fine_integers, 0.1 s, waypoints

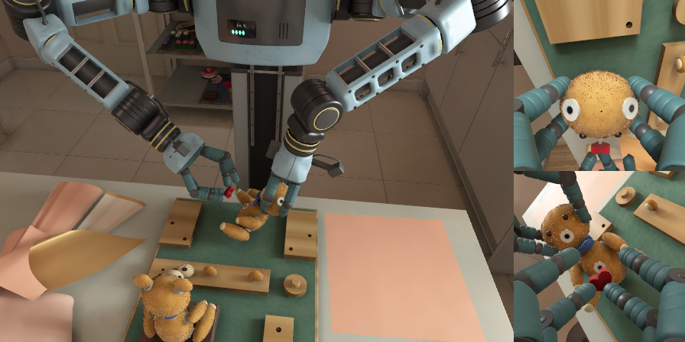R 442 -35 141, 21 77 -60, 67 -56 -48, 34, tips 18 -25 131, 19 25 131, -19 12 129, -19 -11 129. L 445 72 129, 0 -25 -97, 99 -11 3, 47, tips 20 31 130, 19 -32 130, -19 -33 131, -19 32 131. Base. Camera 991 94 676, -75 -9 -66, -11 99 0
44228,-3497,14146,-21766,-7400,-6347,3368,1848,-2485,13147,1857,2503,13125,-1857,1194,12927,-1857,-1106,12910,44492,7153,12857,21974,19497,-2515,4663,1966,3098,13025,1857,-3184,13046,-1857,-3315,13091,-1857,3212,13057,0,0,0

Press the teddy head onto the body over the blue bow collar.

44271,-3419,14093,-21809,-7309,-6362,3312,1849,-2497,13151,1857,2467,13133,-1857,-103,12329,-1857,192,12310,44464,7220,12368,21802,19680,-2603,3189,1897,576,12217,1957,526,11559,-1757,389,11696,-1757,-462,11577,11,-9,2
